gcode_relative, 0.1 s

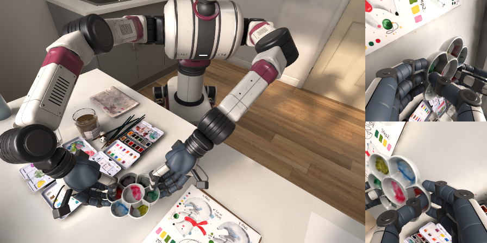R 791 -324 68, 0 45 -89, 1 -89 -45, 0, tips 0 -5 143, 23 3 145, 0 13 146, -23 4 145. L 781 -199 69, 24 -64 -73, 26 -68 68, 1, tips 0 13 144, 23 -7 146, 0 -6 146, -23 -8 146. Camera 1052 -182 567, -72 11 -68, 10 99 5

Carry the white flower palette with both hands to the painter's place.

T1 G91 G1 X0.0 Y0.2 Z1.2 A-0.4 B0.0 C0.0 S0.0
T1 M100 (ring) 0.0 -1.0 -0.2
T2 G91 G1 X0.0 Y0.0 Z0.0 A0.0 B0.0 C0.0 S0.0
T2 M100 (thumb) 0.0 -1.1 0.1
T2 M100 (index) 0.0 1.3 -0.3
T2 M100 (ring) 0.0 1.6 -1.1
